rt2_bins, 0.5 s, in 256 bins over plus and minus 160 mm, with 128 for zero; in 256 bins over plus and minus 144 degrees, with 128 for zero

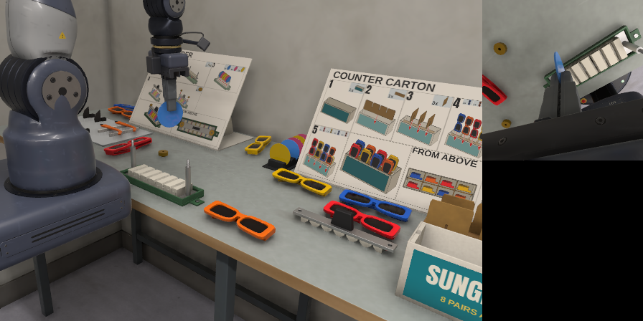R 346 2 980, 5 -1 -100, -28 -96 0, 1. Base. Camera -250 -661 1180, 75 56 -35, 62 -79 5

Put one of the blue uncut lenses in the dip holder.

0 80 155 76 128 130 142 255 128 128 128
